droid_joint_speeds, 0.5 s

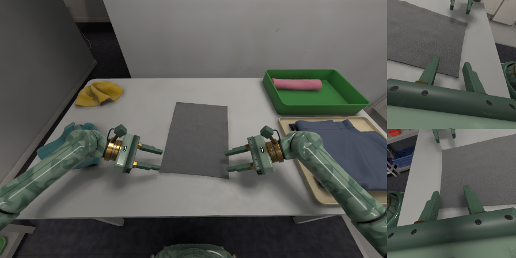R joints 19 40 -21 112 117 -82 139, 411 -120 51, 0 88 -48, 100 -1 -1, 46. L joints 27 48 -34 111 121 -69 131, 417 120 50, 0 -88 -47, -100 0 0, 47. Torso joints 236. Base. Head 0 52. Camera 186 0 512, 61 0 -79, 0 -100 0

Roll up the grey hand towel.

[-0.15, -0.04, 0.04, 0.05, -0.14, 0.13, -0.04, 0.61, 0.05, -0.09, -0.07, -0.11, 0.02, -0.08, -0.07, 0.60, 0.000, 0.000, 0.000, 0.000, 0.00, 0.00]
